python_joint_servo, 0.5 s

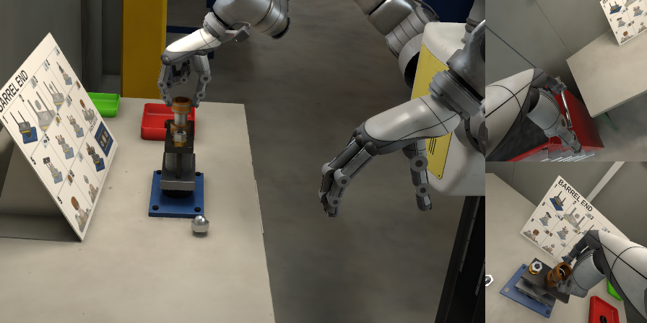R joints 124 49 -108 120 76 -63 104, 623 -37 217, 0 0 -100, 100 -7 0, 20, tips 14 25 134, 17 74 135, 7 48 68, -11 46 60. L joints -8 88 54 123 95 -98 30, 417 531 319, 0 0 -100, -100 0 0, 104, tips 9 10 133, 25 -112 135, 7 -113 135, -11 -113 131. Torso joints 590. Base. Camera 725 1292 750, -16 -88 -44, -99 13 8
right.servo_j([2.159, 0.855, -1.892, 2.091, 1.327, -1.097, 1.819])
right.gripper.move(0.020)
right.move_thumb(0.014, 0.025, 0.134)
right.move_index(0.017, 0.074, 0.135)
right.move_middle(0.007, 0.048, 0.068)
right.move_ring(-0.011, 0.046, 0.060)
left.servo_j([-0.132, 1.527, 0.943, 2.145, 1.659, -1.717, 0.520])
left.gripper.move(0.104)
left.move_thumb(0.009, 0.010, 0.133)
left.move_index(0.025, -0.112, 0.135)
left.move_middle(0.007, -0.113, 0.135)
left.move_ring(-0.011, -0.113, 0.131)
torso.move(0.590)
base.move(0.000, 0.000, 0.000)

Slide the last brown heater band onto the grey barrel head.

right.servo_j([2.148, 0.849, -1.897, 2.096, 1.311, -1.101, 1.840])
right.gripper.move(0.005)
right.move_thumb(0.015, 0.037, 0.131)
right.move_index(0.018, 0.061, 0.132)
right.move_ring(-0.011, 0.046, 0.061)
